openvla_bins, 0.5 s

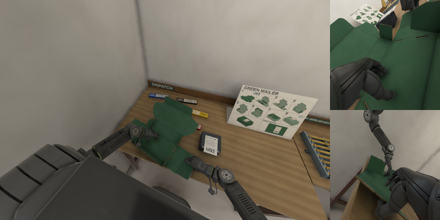R 132 320 648, -46 31 83, -70 -71 -12, 24, tips 13 10 91, 14 57 92, 5 37 63, -8 34 55, -18 33 50. L -87 209 763, 2 66 75, -92 30 -24, 46, tips 12 -10 105, 18 -68 105, 4 -69 105, -10 -69 102, -23 -71 92. Base. Head 24 49. Camera 731, 0 -65 -76

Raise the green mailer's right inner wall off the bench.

129 122 121 128 125 127 62 128 128 128 129 123 128 128 128 128 128 128 128 128 128 128 128 128 128 128 128 128 101 128 127 128 128 128 128 128 128 128 128 128 128 128 128 128 128 128 128 128 128
